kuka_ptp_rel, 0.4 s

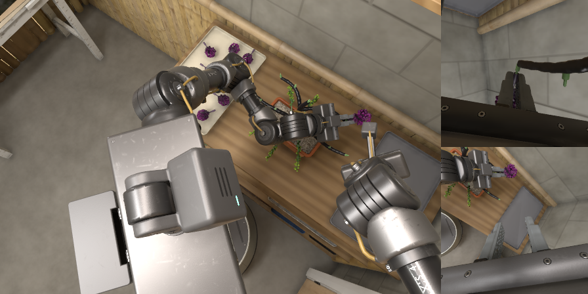R joints 133 10 -102 120 -60 1 114, 479 7 1293, 47 28 -84, 88 -6 48, 36. L joints 36 31 -79 116 69 -59 -4, 593 178 1042, 95 -3 -32, 13 96 26, 6. Torso joints 859. Base. Camera 136 -67 1983, 4 28 -96, 96 -27 -4

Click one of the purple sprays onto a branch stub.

R: PTP_REL {A1 -0.07, A2 -0.21, A3 -0.04, A4 -0.34, A5 0.00, A6 0.08, A7 -0.14}
L: PTP_REL {A1 -0.80, A2 0.99, A3 -0.38, A4 -0.61, A5 -1.63, A6 1.36, A7 2.54}
L: GRIP(0.0)
